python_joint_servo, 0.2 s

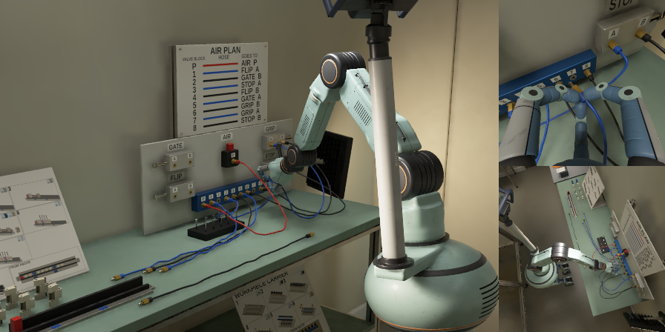R joints 18 35 109 5 -30 126, 630 -225 107, 79 -32 -52, -59 -63 -51, 9, tips 0 -12 130, 12 4 132, -12 5 132. Torso joints 275. Base. Camera -790 1548 659, 63 -74 -21, -76 -65 1
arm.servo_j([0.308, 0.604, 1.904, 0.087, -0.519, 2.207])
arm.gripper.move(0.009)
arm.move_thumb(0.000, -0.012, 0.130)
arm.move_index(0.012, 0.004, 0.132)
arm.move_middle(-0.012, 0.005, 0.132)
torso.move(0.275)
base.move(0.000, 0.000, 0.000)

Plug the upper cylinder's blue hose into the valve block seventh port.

arm.servo_j([0.315, 0.735, 1.831, 0.060, -0.606, 2.289])
arm.gripper.move(0.000)
arm.move_thumb(0.000, -0.008, 0.128)
arm.move_index(-0.001, -0.001, 0.123)
arm.move_middle(0.000, 0.000, 0.123)
